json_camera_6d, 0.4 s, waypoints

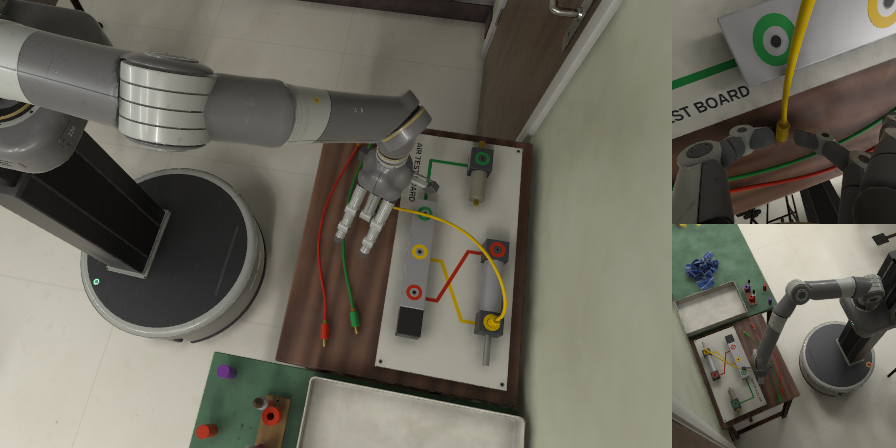R 97 -45 1065, -4 46 89, -53 74 -41, 23, tips 0 -25 158, 30 124 157, 0 22 160, -30 122 159. Camera 1008, -3 -34 -94
{"arm": {"position": [0.097, -0.045, 1.065], "rotation": [0.847, 0.485, -0.217, -0.530, 0.743, -0.409], "gripper": 0.023, "thumb": [0.000, -0.025, 0.158], "index": [0.030, 0.124, 0.157], "middle": [0.000, 0.022, 0.160], "ring": [-0.030, 0.122, 0.159]}}

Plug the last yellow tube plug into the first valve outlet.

{"arm": {"position": [0.098, -0.044, 1.070], "rotation": [0.846, 0.485, -0.220, -0.532, 0.743, -0.407], "gripper": 0.024, "thumb": [0.000, -0.025, 0.158], "index": [0.030, 0.125, 0.157], "middle": [0.000, 0.022, 0.160], "ring": [-0.030, 0.126, 0.155]}}
